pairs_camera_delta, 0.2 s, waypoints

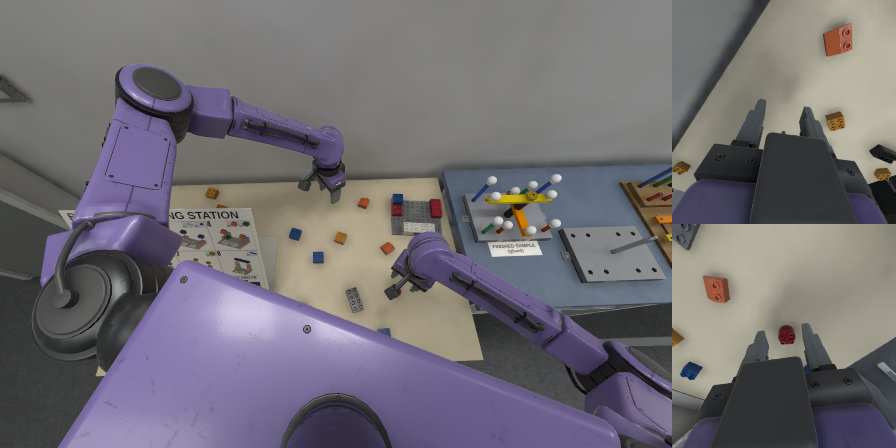R 187 150 695, 0 43 91, 78 56 -27, 50. L -20 -98 798, 0 43 90, 58 74 -35, 50. Base. Head 20 64. Camera 758, 0 -43 -90

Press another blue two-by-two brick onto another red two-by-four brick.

R: position x=-27 y=+57 z=-23 rotation rx=-0.5 ry=-8.5 rz=-17.6 | L: position x=+0 y=+0 z=+0 | base forward=+0 left=+0 turn_left=+0.0 | head pan=-0.1 tilt=+0.0
